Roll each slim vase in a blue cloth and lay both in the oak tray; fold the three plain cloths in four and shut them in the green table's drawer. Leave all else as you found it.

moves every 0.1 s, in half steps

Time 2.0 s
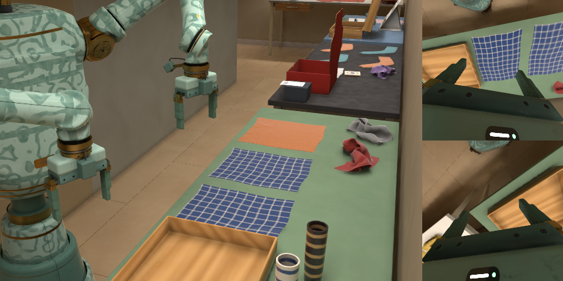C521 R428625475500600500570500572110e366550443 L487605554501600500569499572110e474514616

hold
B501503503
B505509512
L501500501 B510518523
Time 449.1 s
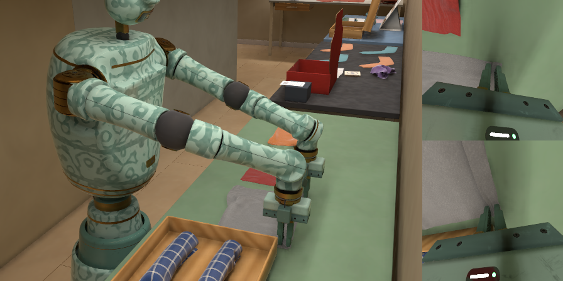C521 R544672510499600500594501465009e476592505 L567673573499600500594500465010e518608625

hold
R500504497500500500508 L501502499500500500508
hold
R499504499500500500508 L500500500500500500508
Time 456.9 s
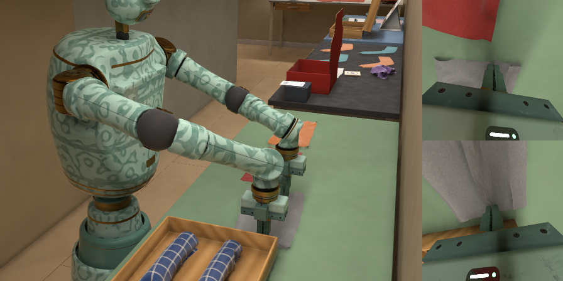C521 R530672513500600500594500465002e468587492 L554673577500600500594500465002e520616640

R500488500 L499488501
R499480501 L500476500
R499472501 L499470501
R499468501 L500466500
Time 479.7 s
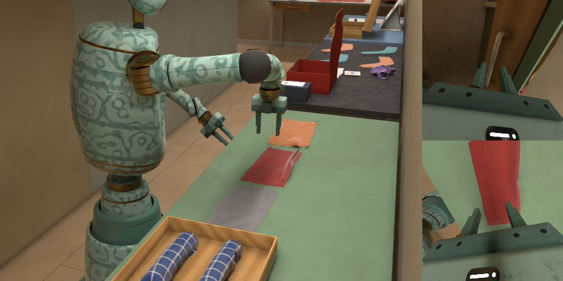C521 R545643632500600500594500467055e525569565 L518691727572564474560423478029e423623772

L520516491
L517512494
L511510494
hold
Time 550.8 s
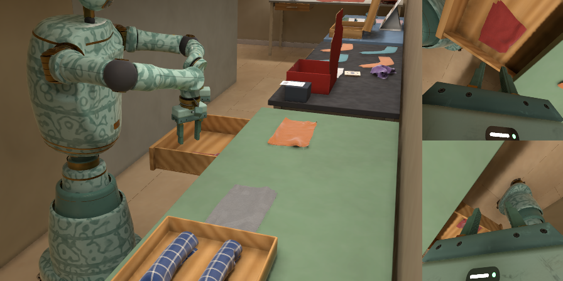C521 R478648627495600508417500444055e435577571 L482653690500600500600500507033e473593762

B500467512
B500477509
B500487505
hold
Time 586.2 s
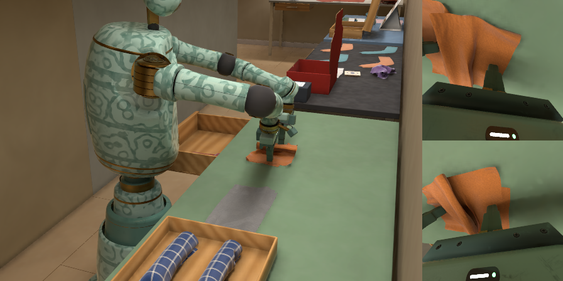C521 R549671639507597521468522408000e529593562 L563672672493598479532522592000e512606728

R497502494 L501502504
R494502489 L503502511
R493502484 L506502517
R493502482 L507502518
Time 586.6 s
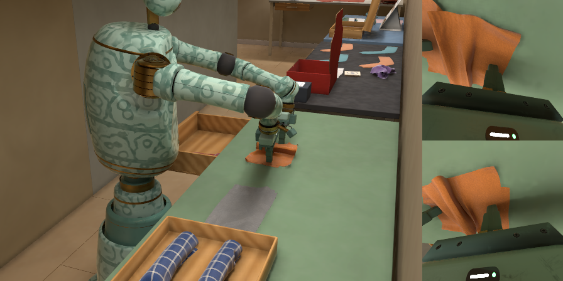C521 R548671637507597521468522408000e529593560 L564672675493597479532522592000e512606728

R493502479 L507502521
R491502477 L507502524500500500500
R490502479 L507502524
R491502477 L509502523
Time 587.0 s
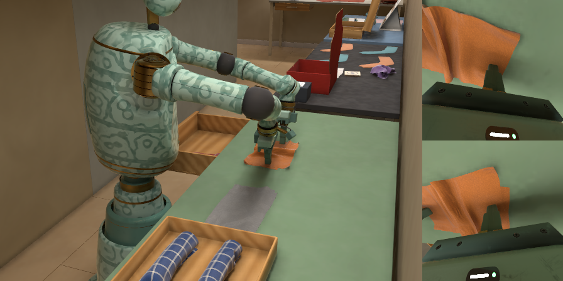C521 R547671633507597521468523408000e528592556 L566672679493597479532523592000e511606730

R493502479 L507502521
R493502479 L506502520
R493502484 L506502517
R494502489 L504502513
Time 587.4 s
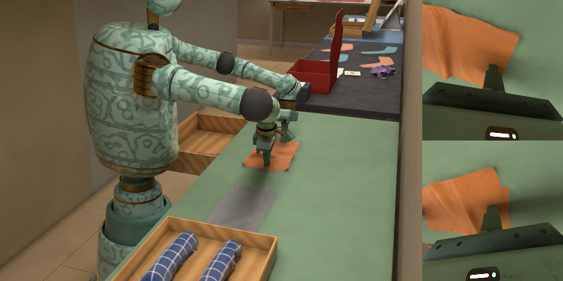C521 R546671629507597521468523408000e526592552 L567672683493597479532523592000e511605731

R496502493
L501502504
hold
hold
hold
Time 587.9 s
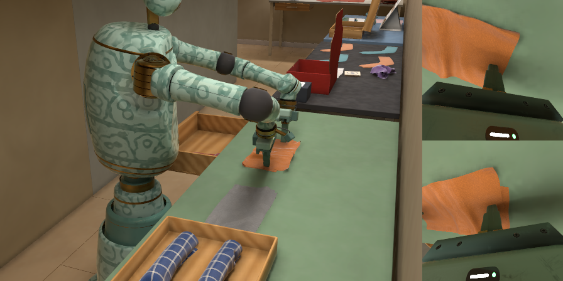C521 R545671629507597521468523408000e526592551 L567672683493597479532523592000e511605731

R499502496 L500502506
R497502492 L501502507
R496502490 L503502508
R494502489 L501502510
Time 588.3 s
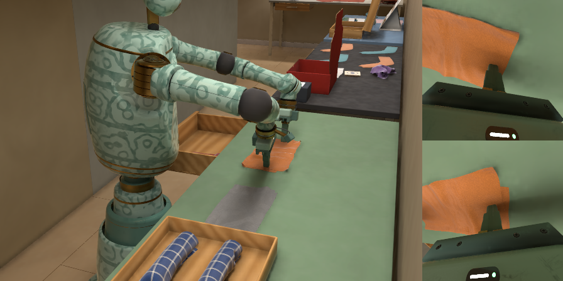C521 R545671628507597521468523408000e525592550 L568672684493597479532523592000e511605731

R494502489 L501502510
R496502490 L503502508
hold
hold
hold
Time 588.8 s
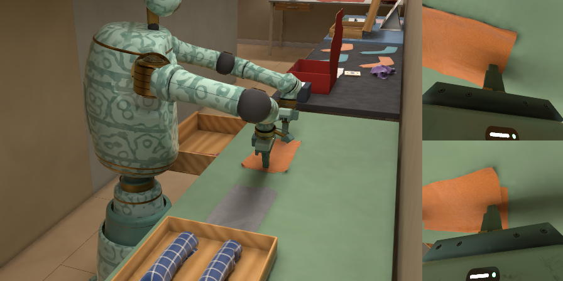C521 R545671626507597522468523408000e525592549 L568672685493597479532523592000e511605732

R500494497 L500494503
R500484497 L500484503
R501474499499500499500 L499474501501500499500
R501470499497500500510e504474501 L496470501501500499510
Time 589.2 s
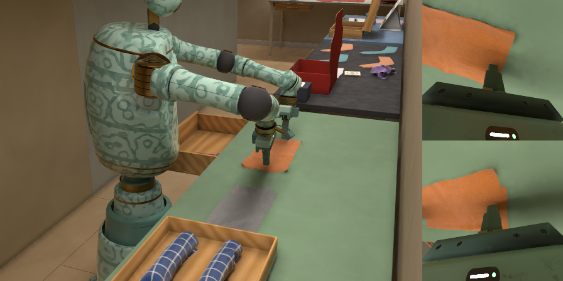C521 R545668626508598521468522408000e525590548 L568669686493598479532522592000e511604733

R503470500499500501507 L493470501503500500507
R508470500497500503514 L490470501504500499514
R527470501496500504500 L473466499503500494500
R545472503494498509517 L453466496503500492511
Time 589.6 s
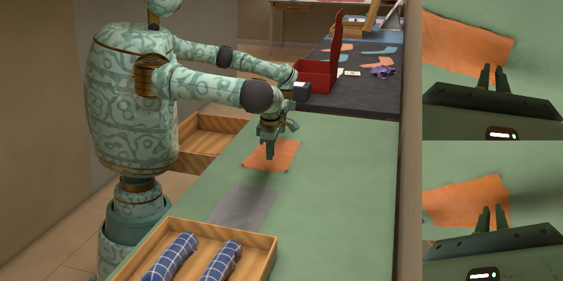C521 R549662626505598518467519407025e526585549 L564662686496598482533519593025e510600737

R562472508493498513500 L438468495506498489500
R569472513493498513510 L428470487507498487510
R562476520494498511500 L433474479506498489500
R554480528493500510508 L443478472506498489507
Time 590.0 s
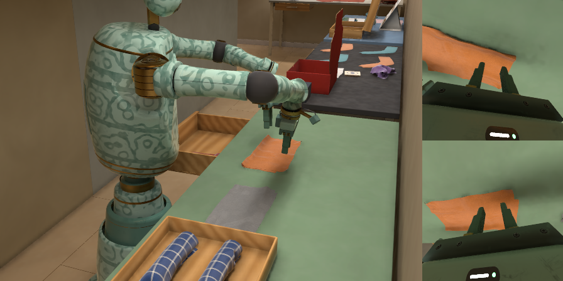C521 R562656629495599514467511406043e530582560 L551656682506599486533511594042e505596747

R544486541492500509500 L452486461507500493500
R541490552492500506508 L456488448508500494508
R538492561492500506500 L457490438508500494500
R536494564492500506507 L460492435507500493508
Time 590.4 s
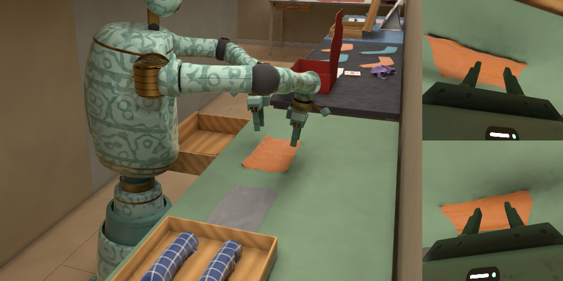C521 R571654641488599508467504406058e533582579 L542654670511599493533503594058e509593742

R531494556492500503500 L464494442506500494500
R524496544 L472494455506500497500
R513496524497500500500 L484496476
L494498492
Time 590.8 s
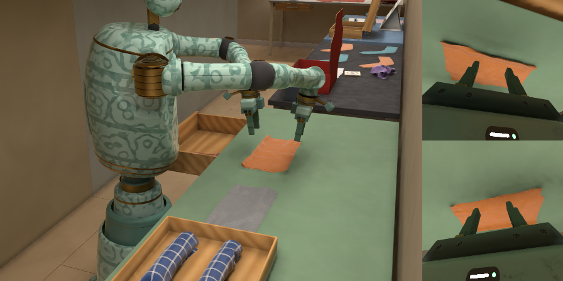C521 R575653649486599504467500406058e532584596 L537653662513599496533500594058e513591734

hold
hold
R490500487500490497497
R482502473501480496500
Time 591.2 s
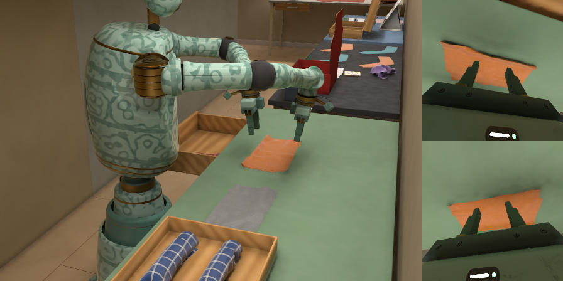C521 R573653647488599504472500404055e532583595 L537653663513599495533500594058e513591734

R473504462500472494497 L499500499
R467504456500468494493
R465504453499464496500
R465504453499462496497
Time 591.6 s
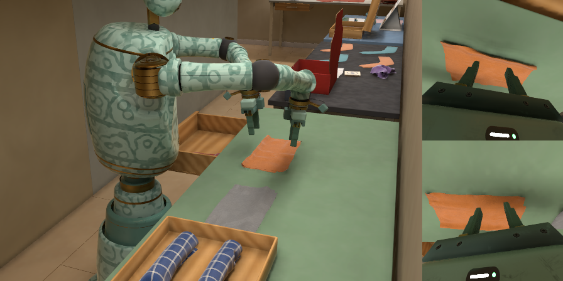C521 R567654638492600501496500400045e533580581 L537653662513599495533500594058e513591734

R463506455500462494500
R463506458500464494496
R465508465500464497500
R465512470501464499497
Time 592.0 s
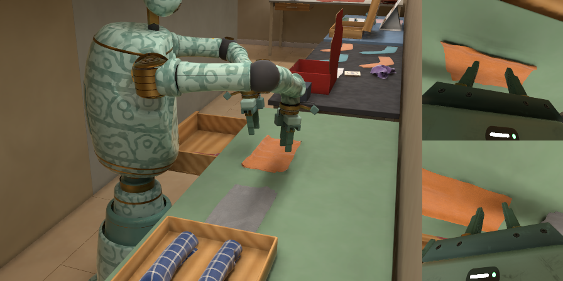C521 R561656630495600499520500402041e532578570 L537653662513599495533500594058e513591734

R462518473503464497500
R462522473503462497497
R460526475503462500500
R460528477503462500496
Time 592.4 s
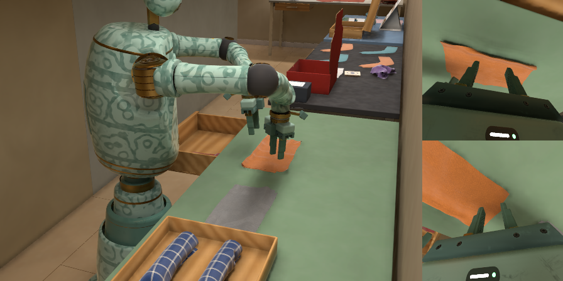C521 R552662624497600501550502413031e530578562 L537653662513599495533500594058e513591734

R463528480504466499500
R466524483504470499497
R472520486501476499500
R477516489500480500500
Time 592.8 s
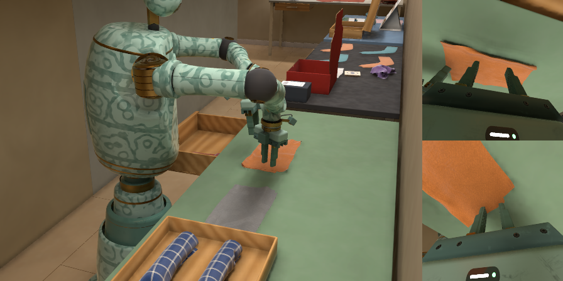C521 R545667620498600502567503426028e529580557 L537653662513599495533500594058e513591734

R489508494500488500500
hold
hold
R499504499
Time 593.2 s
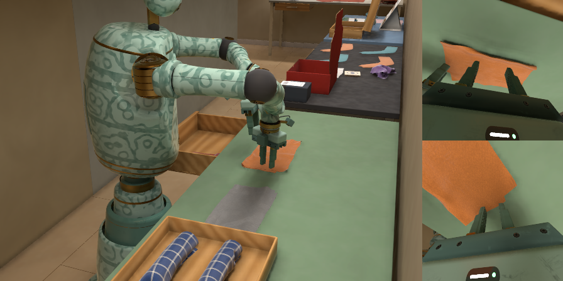C521 R544668620498600502570503428028e529581556 L537653662513599495533500594058e513591734

R500510497
R500516497500502500500
R501518499
R501514499
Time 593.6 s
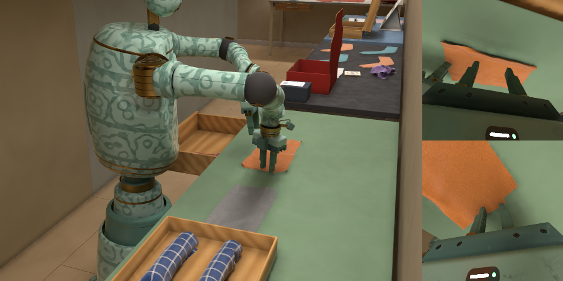C521 R545671619498600502569503428028e529583556 L537653662513599496533500594058e513591734

R501510499
R500506497
hold
R499504499500502500500
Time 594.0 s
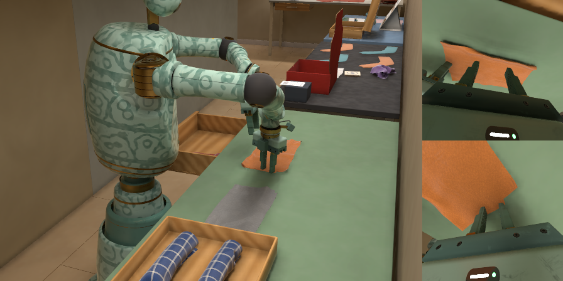C521 R545672619498600502569503428028e529583556 L537653662513599495533500594058e513591734

hold
hold
R496504499500492500506
R494504500500486500511
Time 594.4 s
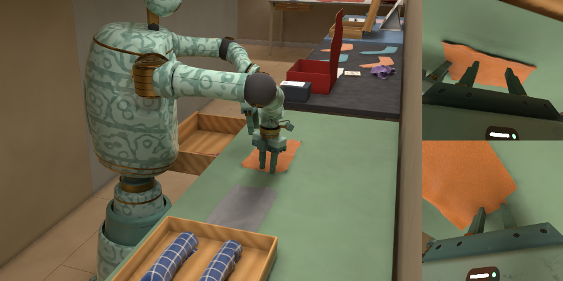C521 R545672619499600502571502430038e529583556 L537653662513599495533500594058e513591734

R493504501500484500500
R493504501500486503505
R490504501500486503500
R492506500500488500505
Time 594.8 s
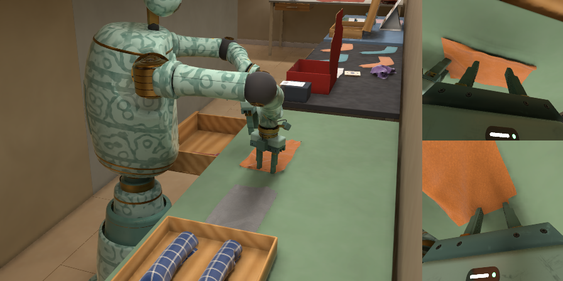C521 R543672619499600501578502438049e529583557 L537653662513599495533500594058e513591734

R490506501500488500500
R493504501501490501505
R490504501500490503500
R492504500500490503505
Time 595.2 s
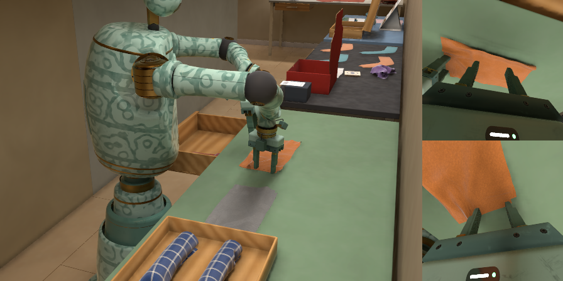C521 R542672620499600501583501444059e529582557 L537653662513599496533500594058e513591734

R490504501501492501500
R493504501501494501500
hold
R496504501
hold
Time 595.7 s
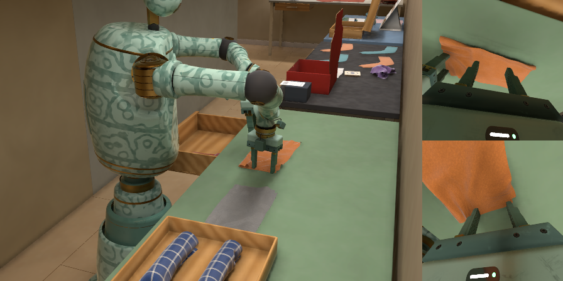C521 R541672620499600501584501446059e529582557 L537653662513599495533500594058e513591734

hold
R497492500
R497480500
R499470499
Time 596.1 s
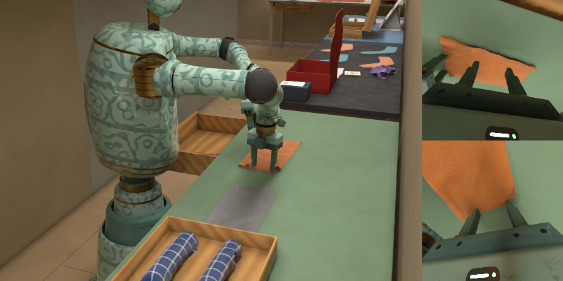C521 R541669620498600501584502447059e529581557 L537653662513599495533500594058e513591734

R497466500e497472497
R500470500
R501476501500502500500
R508482503499508501500
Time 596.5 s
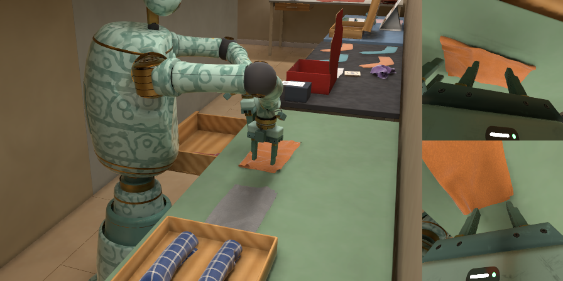C521 R541663620498600501584502445059e528576556 L537653662513599496533500594058e513591734

R511484506499514501500
R517484508497518500500
R523486511497524500500
R527488513499528501500
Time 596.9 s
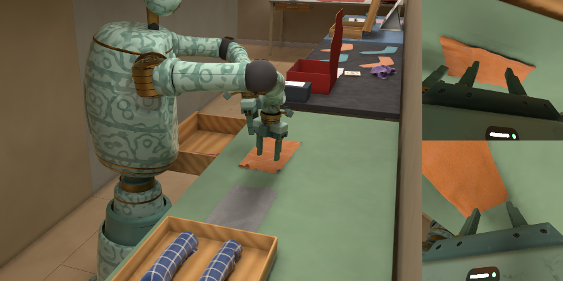C521 R546661622498600500574502433059e529575558 L537653662513599496533500594058e513591734

R528488514499532501500
R533488515497534500500
R531490517497536500500
R530492518499536501500
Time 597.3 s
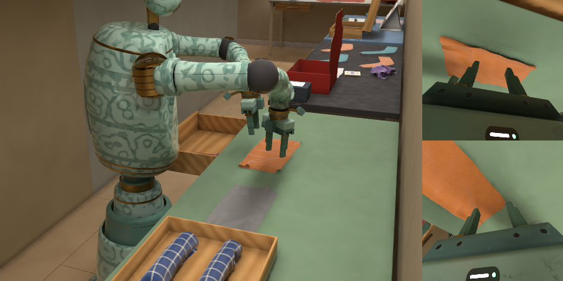C521 R552658626497600499555501416059e530576563 L537653662513599496533500594058e513591734

R531492520499536501500
R531494520497536500500
R530494521497534500500
R526494523499532501500
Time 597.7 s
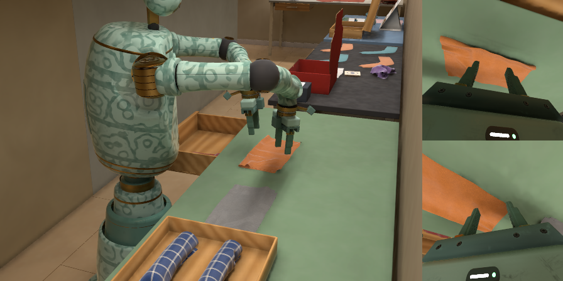C521 R559657630495600499531500405059e532577569 L537653662513599496533500594058e513591734

R523496523499532501500
R521496527500532503500
R523496531500532503500
R524496535501534504500
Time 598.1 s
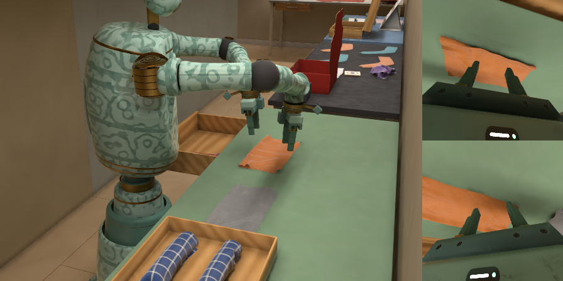C521 R564656636492600500507501400059e533579576 L537653662513599496533500594058e513591734

R526498537501536504500
R524498535499534504500
R521496535500532503500
R520496534500530503500
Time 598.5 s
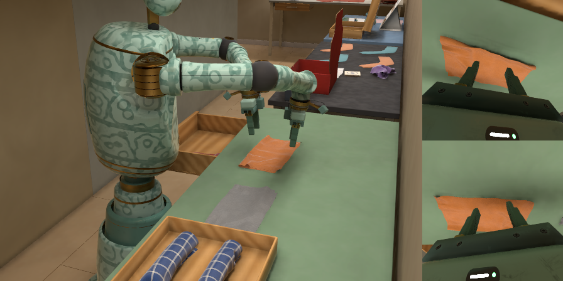C521 R569656644489599503482501402059e533582586 L537653662513599496533500594058e513591734

R517498531500528503500
R516498527500522503500
R511498520501518501500
R507498510
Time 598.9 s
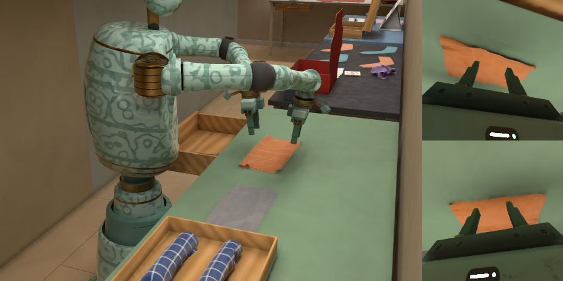C521 R572656649487599505467500406059e532584594 L537653662513599496533500594058e513591734

hold
R500498500500500500500
hold
hold
R492510500500502500500 L503512497499502499500
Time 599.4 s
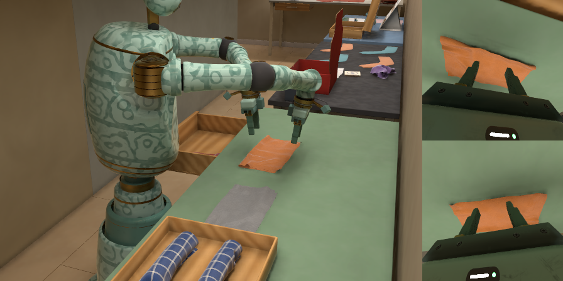C521 R572656649487599505466500406059e532584594 L537653662513599495533500594058e513591734

R484522499501504501500 L508526494499504499500
R479532499501506501500 L511538491500506497500
R477534500501506501500 L514544489499508496500
R473536501503506503500 L514546489499508496500
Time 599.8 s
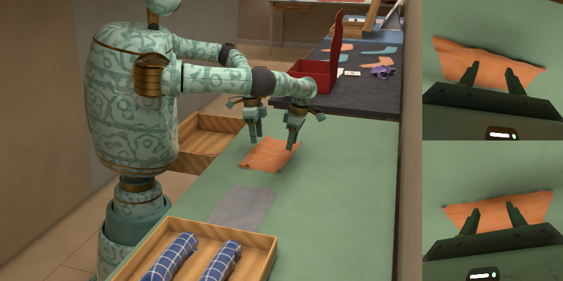C521 R568663649486599506463500407059e532588592 L540662661514599494538500593058e513597732

R475534500503508503500 L513544490499508496500
R479528499 L511536491
R483522500500504503500 L508526494499504499500
R490512501 L506514497
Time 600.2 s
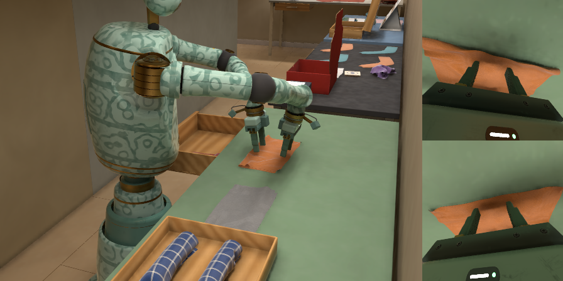C521 R564669649484598508459500409059e532591589 L543670659515599493541500591058e512603730

hold
hold
R499498499
L497500500
R499506499 L497506500
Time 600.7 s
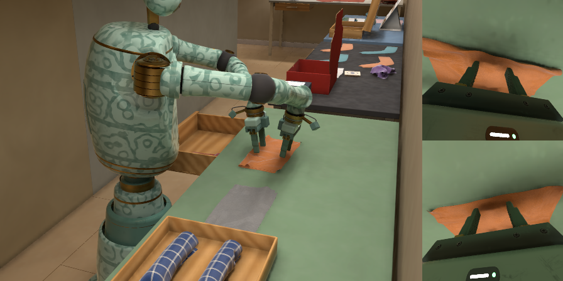C521 R564669649484598508459500409059e532592589 L543670659516598493541500591058e512603730

R499512499 L499514499
R499514499 L500516500
R500512500 L500514500
R499508501
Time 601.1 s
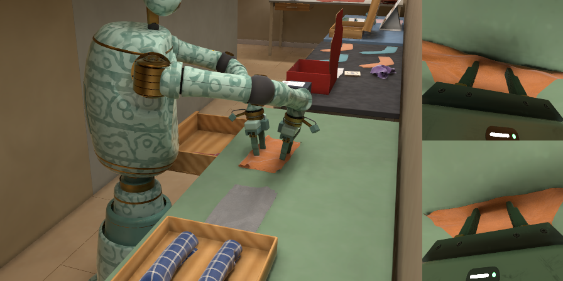C521 R563671649484598508459500409059e532593590 L543673659516598493541500591058e512605730

hold
L499504499
hold
R499506501501500499490 L499504499500500500492
R499506501501500499490
